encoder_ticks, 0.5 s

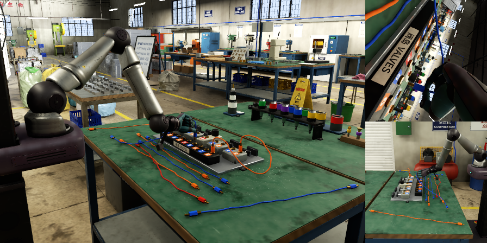R joints -19 59 -30 110 -22 -71 -50, 658 9 110, 90 -30 -31, 31 95 0, 0, tips 17 37 106, 19 53 108, 7 45 61, -10 44 55, -23 42 50. Torso joints 722. Base. Camera -91 -1014 510, 53 80 -27, 84 -55 0
1828,2722,1712,3299,1794,1241,1484,0,17,37,106,19,53,108,7,45,61,-10,44,55,-23,42,50,722,0,0,2048

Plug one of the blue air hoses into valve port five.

1829,2723,1712,3298,1793,1241,1485,0,19,49,99,22,41,101,7,45,62,-10,44,55,-21,42,50,722,0,0,2048
